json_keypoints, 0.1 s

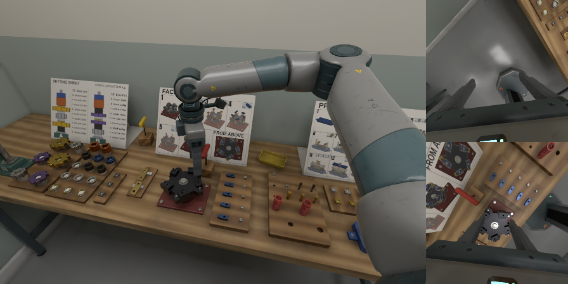R 586 -165 981, 0 0 -100, -99 16 0, 72. L 391 403 1125, 0 0 -100, 41 -91 0, 128. Base. Camera 135 -33 1422, 73 -31 -61, -39 -92 0
{"right": {"points": [586.4, -165.2, 1101.1, 631.2, -173.1, 980.9, 540.5, -157.9, 981.3]}, "left": {"points": [391.5, 402.6, 1245.1, 421.3, 335.1, 1125.0, 360.7, 470.1, 1125.3]}, "base": [0.0, 0.0, 0.000]}

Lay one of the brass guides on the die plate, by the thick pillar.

{"right": {"points": [590.5, -156.3, 1113.8, 635.0, -165.4, 993.6, 544.7, -147.9, 994.0]}, "left": {"points": [391.4, 402.4, 1245.1, 421.3, 335.0, 1124.9, 360.7, 470.0, 1125.3]}, "base": [-0.1, -0.1, 0.000]}
